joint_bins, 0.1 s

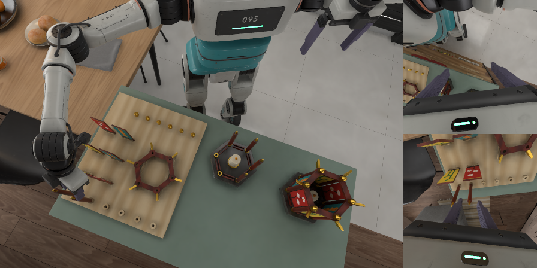R joints 100 67 -97 68 -102 81 -132, 546 -600 1016, 23 -25 -94, 73 69 0, 46. L joints 125 61 -73 129 136 -112 81, 241 236 1183, 0 0 -100, 0 100 0, 128. Torso joints 390. Base. Camera 674 -260 1772, -32 10 -94, 16 99 5

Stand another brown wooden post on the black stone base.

127 128 128 127 128 127 128 91 128 128 128 128 128 128 128 255 128 128 128 128
